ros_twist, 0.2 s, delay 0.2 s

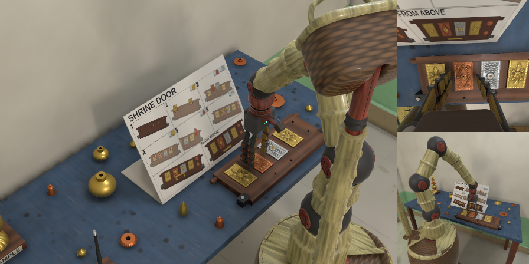R 343 -244 59, -1 0 -100, -21 -98 0, 64. Base. Camera -198 1003 1422, 38 -62 -69, -85 -52 1

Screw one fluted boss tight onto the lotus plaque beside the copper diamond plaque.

twist: {linear: {x: 0.121, y: 0.042, z: 0.198}, angular: {x: 0.00, y: 0.00, z: 0.00}}
gripper: {position: 0.040}
cmd_vel: {linear: {x: 0.000, y: 0.000}, angular: {z: 0.00}}
